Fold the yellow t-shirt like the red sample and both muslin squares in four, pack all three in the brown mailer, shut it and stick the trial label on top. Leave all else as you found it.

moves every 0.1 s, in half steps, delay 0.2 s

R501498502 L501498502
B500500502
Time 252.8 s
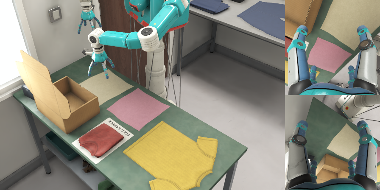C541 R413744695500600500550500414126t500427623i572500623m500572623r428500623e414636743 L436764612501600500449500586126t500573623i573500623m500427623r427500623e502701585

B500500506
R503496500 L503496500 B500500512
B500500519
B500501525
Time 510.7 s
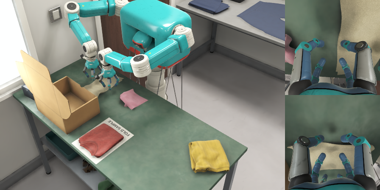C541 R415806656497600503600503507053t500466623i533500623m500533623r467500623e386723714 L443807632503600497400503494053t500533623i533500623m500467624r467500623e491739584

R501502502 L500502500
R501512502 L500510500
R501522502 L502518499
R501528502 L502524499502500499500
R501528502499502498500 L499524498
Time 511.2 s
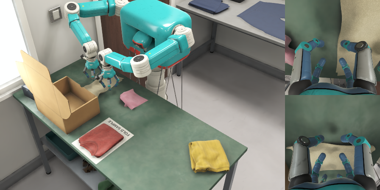C541 R415807656497600503600503507053t500466623i533500623m500533623r467500623e386724713 L443808631503600497400503494053t500533623i533500623m500467624r467500623e491739584

R501524502 L500520500
R501516502 L501514502
R503508500 L503508500
R501506502 L502508499
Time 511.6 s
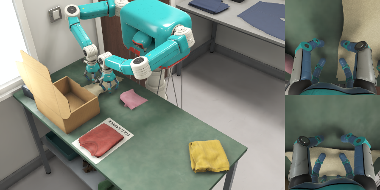C541 R415813656498600502600502506053t500466623i533500623m500533623r467500623e386728713 L442814631503600498400503494053t500533623i533500623m500467624r467500623e492743584

Rm500501501 L502506499
R501504502 L502504499r499500501
R501502502 L502502499r498500501
R501502502501500502500r498500501
hold
Rm500502501
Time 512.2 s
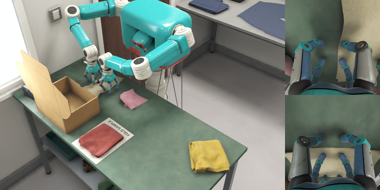C541 R415814656498600502600502506053t500466623i533500623m500532622r468500622e386728713 L442814631503600498400503494053t500533623i533500623m500467624r467500623e492743584

Rm500502502r498500502
R501502502 L502504499t500501501
Lr498500502
Rm500503501r497500501
Lr497500502
L502504499
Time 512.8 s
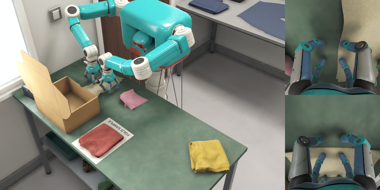C541 R415814656498600501600502506052t500466623i533500623m500532623r468500624e386728713 L442814631503600498400503494053t500533623i533500623m500467624r468500623e492743584

Lr497500501
Lt500501500
Rr496500500
Rt500505500i495500500m500495500r505500500 L500504500t500494500i494500500m500506500r505500501
R503502500 L498504501t500495500r505500500
R504502499t500505500i495500500m500495500 L498504501t500495500m500506500r505500500
Rt500505500i495500500m500495500r505500500 L498502501t500494500i494500500m500506500r506500500
R503502498t500505500i495500500m500495500r505500500 L498502504i494500500m500506500
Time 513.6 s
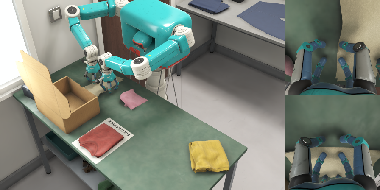C541 R416814656498600502600502506045t500471623i530500623m500529623r471500623e386728713 L442814631503600498400503494044t500529623i529500623m500471624r471500623e492743584

Rt500505500i495500500m500495500r505500500 L498504504t500495500i494500500m500506500r505500500
R504502499t500505500i495500500m500495500r505500500 L497502502t500495500i494500500m500506500r505500500
R504500499t500505500i495500500m500495500r505500500 L498502501t500495500i494500500m500506500r505500500
R504500499t500505500i495500500m500496500r505500500 L498504504t500495500i494500500m500506499
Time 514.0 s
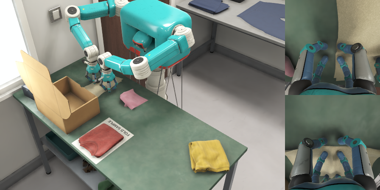C541 R416814655498600502600502506035t500476623i525500623m500525623r475500623e386729712 L441814632503600498400503494033t500524623i523500624m500477624r475500623e491743585

R504500499t500505500i495500500m500496500r505500500 L498504504500500500500t500495500i494500499m500507499r505500500
R504500499t500505500i495500500m500496500r505500500 L500502503t500495500i494500499m500506499r504500500
R503500498502498499500t500505500i495500500m500496500r505500500 L500502503t500495500i494500500m500505500r504500500
Rt500505500i495500500m500496500r505500500 L498504504t500495500i495500500m500505500r504500500
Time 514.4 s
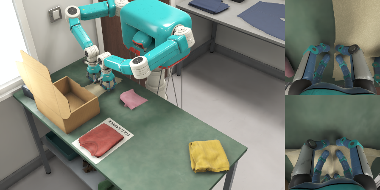C541 R417814654498600502600502506024t500482623i519500623m500520623r480500623e386729711 L440814633502600498400502494020t500518623i516500623m500484623r480500623e490743586

R504500499500500500500t500505500i495500500m500496500r505500500 L498502504t500495500i495500500m500505500r504500500
Rt500505500i495500500m500495500r505500500 L500502503t500496501i494500500m500505500r504500501
R504500499t500505500i494500500r505500500 L500504503t500495500i495500500m500505500r504500500
R504502499t500505500i494500500m500495500r505500500 L498504504498500501500t500495500i494500500m500505500r504500500
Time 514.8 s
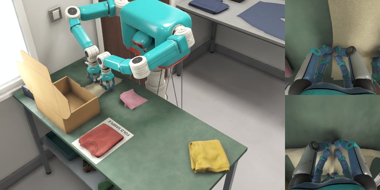C541 R417814654498600502600502507015t500488623i514500623m500516623r485500623e387729710 L440814633502600498400502494009t500512623i510500623m500490623r484500623e490743587

R504502499t500506500i494500500m500495500r505500500 L498504504t500495500i493500501m500506500r505500500
R504504499t500506499i494500499m500495500r506500500 Lt500495500i492500501m500507501
R503504500t500507499i493500501m500494500r506500500 Lt500494500i491500500m500508501r505500500
R501504502t500502498i492500501m500493499r505500499 L501504502t500492499m500509499r507500499
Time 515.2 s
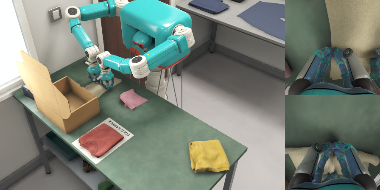C541 R418814653498600502600502506008t500491625i508500624m500513624r488500624e387729710 L439814634502600497400501494002t500508624i507500626m500492625r488500624e489743588

R501504502i491500500m500496499r502500499 L501506502t500491498r507500499
R501504502t500511494i486500492m500487493r514500492 L501506502m500508497r508500499
Rt500523485i471500473m500471478r532500477 L501504502t500493496m500507497
R501504502t500533474i461500453m500461461r543500459 Lt500480487i471500483m500528484r523500485
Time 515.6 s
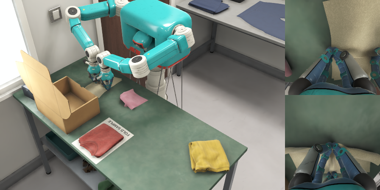C541 R418813653498600502600502506005t500492624i504500627m500510625r488500625e387729710 L439813634502600497400501494000t500507626i507500628m500494628r489500625e489743588

Rt500533471i459500449m500461458r544500454 Lt500468476i454500463m500545464r537500467
Ri459500451 Lt500462466i446500444m500552445r544500451
Rr543500455 Li447500444m500550446r543500453
hold
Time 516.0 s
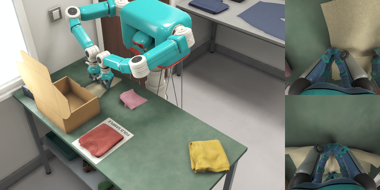C541 R418813653498600502600502506000t500495623i504500624m500506622r490500624e387729710 L439813634502600497400501494000t500506626i506500628m500497626r491500625e489743588

hold
Rr543500456
hold
hold
hold
hold
hold
hold
hold
Rm500463459
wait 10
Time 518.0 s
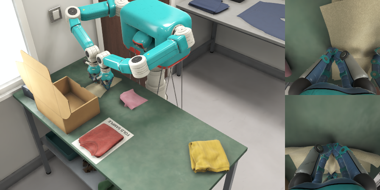C541 R418813653498600502600502506000t500495623i504500625m500506622r489500624e387729710 L439813634502600497400501494000t500506626i506500628m500498626r491500624e489743588

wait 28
Rm500463460
hold
hold
hold
hold
hold
hold
hold
hold
hold
hold
hold
hold
hold
L503500500503500500500
L503496500505500504500
L501492502506500505500
L498488504507500507500
L496490505507500507500
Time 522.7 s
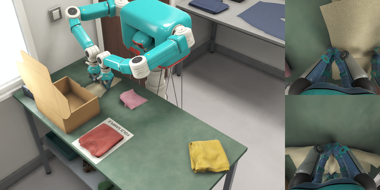C541 R418813653498600502600502506000t500495623i504500625m500506622r489500624e387729710 L439813634501600499400500494000t500506626i506500628m500498626r491500624e490743587

L495494506509500509500
L493496507509500509500
L492498510507500507500
L491500511505500507500
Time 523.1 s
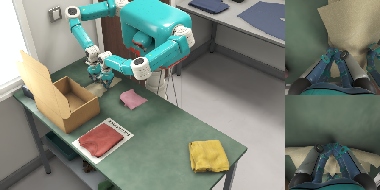C541 R418813653498600502600502506000t500495623i504500625m500506622r489500624e387729710 L438812635495600505400495494000t500506626i506500628m500498626r492500624e492744584

L492500510503500505500
hold
hold
L501498502
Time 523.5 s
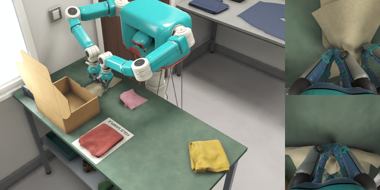C541 R418813653498600502600502506000t500495623i504500625m500506622r489500624e387729710 L436812637490599509401491493000t500506626i506500628m500498626r492500624e492745584

hold
Lt500465469i449500448m500548448r542500455
Lt500472477i458500463m500538465r534500469
Lt500493492i479500483m500516485r513500489
Lt500510499i506500495m500490496r495500498
Lt500511498i512500497m500485497r492500499
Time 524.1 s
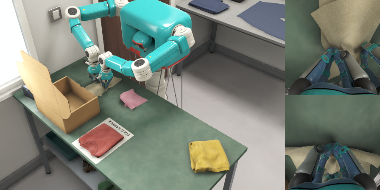C541 R418813653498600502600502506000t500495623i504500625m500506622r489500624e387729710 L436812637490599510401491493000t500505625i506500628m500497626r492500624e492745584

Lt500511499i508500496m500483497r492500500
Lm500490500r494500501
Lt500501500i502500499m500496501r498500501
Li498500499m500499501
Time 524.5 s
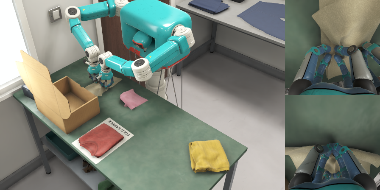C541 R418813653498600502600502506000t500495623i504500625m500506622r489500624e387729710 L436812637490599510401491493017t500516622i514500623m500485622r485500622e492745584

Lt500493497i488500495m500510496r510500495
Lt500486493i479500488m500519489r520500489
Lt500485492i478500487m500522487r522500487
Lt500491496i487500493m500513493r513500493
Lt500496498i491500496m500507497r509500496
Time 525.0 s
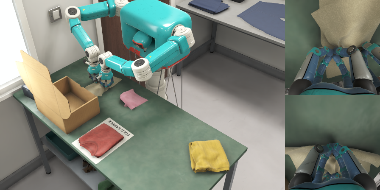C541 R418813653498600502600502506000t500495623i504500625m500506622r489500624e387729710 L436812637490599510401491493004t500509619i505500618m500492618r492500619e492745584

Lt500498500i494500498m500503499r506500498
Lt500499499i496500498m500502499r504500498
L502488499t500504501i503500500m500496501r498500500
L502480499499500498500t500515503i517500503m500484503r485500503
L503472498t500522503i526500504m500477504r477500504
L505472497496500498500t500519502i525500503m500479503r478500503
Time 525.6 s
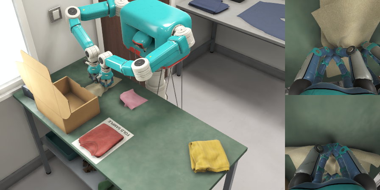C541 R418813653498600502600502506000t500495623i504500625m500506622r489500624e387729710 L436811637490599509401491493008t500511621i507500620m500490620r491500620e493745584

L507478493495500496500
L507486493495500496500
L509492489494500495500i503500500
L512496486494500492500t500501500
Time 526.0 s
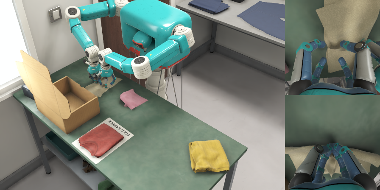C541 R418813653498600502600502506000t500495623i504500625m500506622r489500624e387729710 L437806636493599507400493494050t500532623i531500623m500469623r469500623e492741583

L512498486493500490500
L514498485491500491500
L512498486494500495500
L512498486494500495500
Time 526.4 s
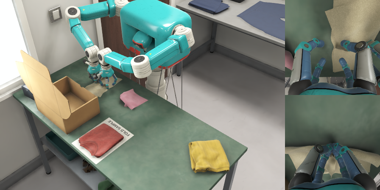C541 R418813653498600502600502506000t500495623i504500625m500506622r489500624e387729710 L440806633499600502400499494053t500533623i533500623m500467623r467500623e492739583

L514498488495500493500
L510498490497500495500
hold
hold
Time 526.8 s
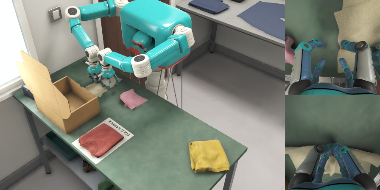C541 R418813653498600502600502506000t500495623i504500625m500506622r489500624e387729710 L442806630503600498400503494053t500533623i533500623m500467623r467500623e492738583

L501498502
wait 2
L501506502
L502518499
L502524499500498500500
L502526499
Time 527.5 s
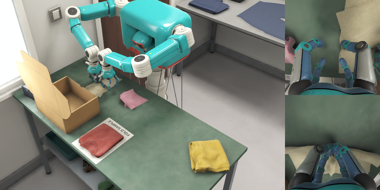C541 R418813653498600502600502506000t500495623i504500625m500506622r489500624e387729710 L443807629503600497400503494053t500533623i533500623m500467623r467500623e492738583

L502524499500498500500
L503522500500498500500
L503514500
L500506500
